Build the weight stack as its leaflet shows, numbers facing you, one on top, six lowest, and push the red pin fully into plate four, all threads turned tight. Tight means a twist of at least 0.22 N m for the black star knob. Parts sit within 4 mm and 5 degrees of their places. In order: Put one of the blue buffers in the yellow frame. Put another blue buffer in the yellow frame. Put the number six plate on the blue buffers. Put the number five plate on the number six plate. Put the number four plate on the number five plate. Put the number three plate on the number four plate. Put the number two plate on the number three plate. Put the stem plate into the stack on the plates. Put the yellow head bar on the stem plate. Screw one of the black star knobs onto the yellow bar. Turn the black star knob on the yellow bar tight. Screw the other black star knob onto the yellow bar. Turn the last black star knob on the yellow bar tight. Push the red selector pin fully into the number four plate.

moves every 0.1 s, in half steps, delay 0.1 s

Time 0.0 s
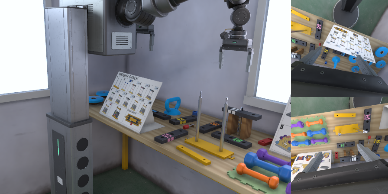C514 R597538535500600500428500569110e570451483 L499526614500600500428500569110e464415650

hold
E510498
E535491
E568483
E599475
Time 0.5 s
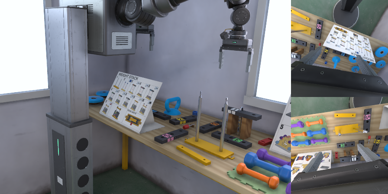C514 R597538535500600500428500569110e570451483 L499526614500600500428500569110e464415650

E617471
E617471
E599476
E565484
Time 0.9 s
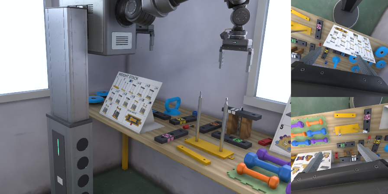C514 R597538535500600500428500569110e570451483 L499526614500600500428500569110e464415650

hold
hold
hold
hold
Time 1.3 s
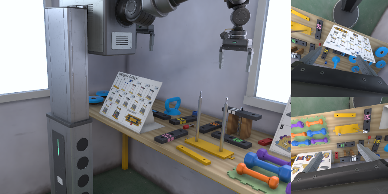C514 R597538535500600500428500569110e570451483 L499526614500600500428500569110e464415650

hold
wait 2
B501500495
B503500484
R500500500 L500500500 B506500469
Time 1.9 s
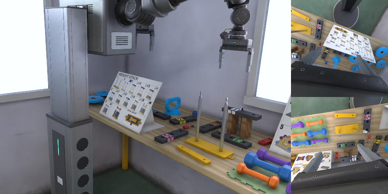C514 R597538534500600500428500570110e570451483 L500526614500600500428500570110e464415650

R501500497 B508500456
R502502495 L503500496 B510500445
L502500496 B511499437
B513499430
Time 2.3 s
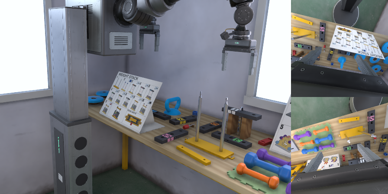C514 R594538514500600500438500579110e561451470 L508526607500600500439500579110e476415648

R499498498 B514499427
B514499425
B513499425
B513499429
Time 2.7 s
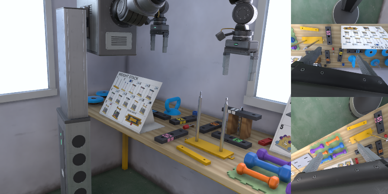C514 R583538484500600500457500590110e542452448 L520526594500600500458500591110e498415641

B512499435
B511499443
B509499454
R499498504 B506500466
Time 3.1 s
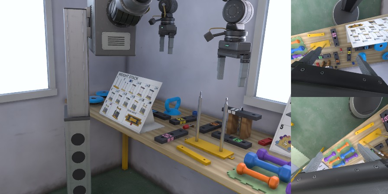C514 R568538461500600500475500597110e520452433 L528526581500600500475500597110e515415631

B503500480
R500498504
R500498504 L498500503
hold
